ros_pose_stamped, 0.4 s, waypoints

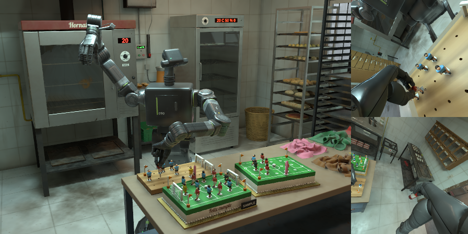R 378 -337 590, 0 0 -100, 100 0 0, 96, tips 15 -12 123, 21 106 124, 4 106 125, -13 107 122, -28 104 102. L 507 14 103, 20 -28 -94, 83 56 1, 6, tips 15 -36 124, 24 -57 126, 6 -56 124, -10 -40 59, -21 -40 54. Base. Camera 1995 283 756, -96 -12 -26, -12 99 -1
right_pose: {position: {x: 0.3775, y: -0.3367, z: 0.5897}, orientation: {x: -0.708, y: -0.706, z: 0.001, w: 0.001}}
right_gripper: {position: 0.0960}
right_thumb: {thumb_x: 0.0149, thumb_y: -0.0120, thumb_z: 0.1231}
right_index: {index_x: 0.0211, index_y: 0.1056, index_z: 0.1242}
right_middle: {middle_x: 0.0039, middle_y: 0.1063, middle_z: 0.1253}
right_ring: {ring_x: -0.0125, ring_y: 0.1067, ring_z: 0.1216}
right_little: {little_x: -0.0282, little_y: 0.1043, little_z: 0.1022}
left_pose: {position: {x: 0.5074, y: 0.0137, z: 0.1027}, orientation: {x: 0.464, y: 0.868, z: -0.079, w: 0.155}}
left_gripper: {position: 0.0058}
left_thumb: {thumb_x: 0.0146, thumb_y: -0.0358, thumb_z: 0.1238}
left_index: {index_x: 0.0239, index_y: -0.0569, index_z: 0.1258}
left_middle: {middle_x: 0.0056, middle_y: -0.0564, middle_z: 0.1243}
left_ring: {ring_x: -0.0098, ring_y: -0.0402, ring_z: 0.0595}
left_little: {little_x: -0.0214, little_y: -0.0400, little_z: 0.0541}
base: {forward: 0.0000, left: 0.0000, turn_left: 0.000}

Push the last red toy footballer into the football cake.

right_pose: {position: {x: 0.3773, y: -0.3353, z: 0.5902}, orientation: {x: -0.707, y: -0.707, z: 0.000, w: 0.001}}
left_pose: {position: {x: 0.4795, y: 0.1072, z: 0.1384}, orientation: {x: 0.371, y: 0.912, z: -0.061, w: 0.162}}
left_gripper: {position: 0.0000}
left_thumb: {thumb_x: 0.0167, thumb_y: -0.0511, thumb_z: 0.1186}
left_index: {index_x: 0.0218, index_y: -0.0459, index_z: 0.1218}
left_middle: {middle_x: 0.0054, middle_y: -0.0507, middle_z: 0.1218}
left_ring: {ring_x: -0.0098, ring_y: -0.0419, ring_z: 0.0558}
left_little: {little_x: -0.0217, little_y: -0.0418, little_z: 0.0508}
base: {forward: 0.0001, left: 0.0000, turn_left: -0.001}
